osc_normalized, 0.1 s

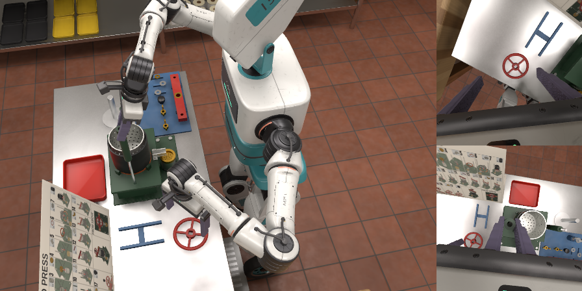R 488 69 374, 34 -1 -94, -1 -100 0, 23. L 340 300 205, 0 0 -100, 62 -79 0, 128. Base. Camera 388 879 1409, -13 -56 -82, -98 22 1

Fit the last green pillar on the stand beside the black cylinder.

[0.001, 0.001, -0.107, 0.000, 0.000, 0.000, 0.76, 0.000, 0.000, 0.000, 0.000, 0.000, 0.000, -1.00, 0.000, 0.000, 0.000]
